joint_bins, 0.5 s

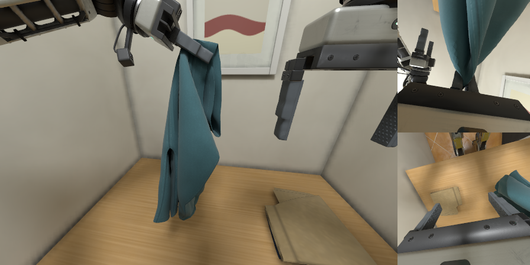R joints 153 34 -109 100 -37 101 -118, 314 -133 477, 0 0 -100, 0 100 0, 110. L joints 137 40 -103 82 -22 62 -37, 444 47 581, 15 -86 -49, 98 17 0, 7. Torso joints 435. Base. Head 9 23. Camera 132 14 544, 91 14 -39, 15 -99 0

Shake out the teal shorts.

128 128 128 128 128 128 128 255 125 140 132 149 128 88 135 16 128 128 128 128 128 128
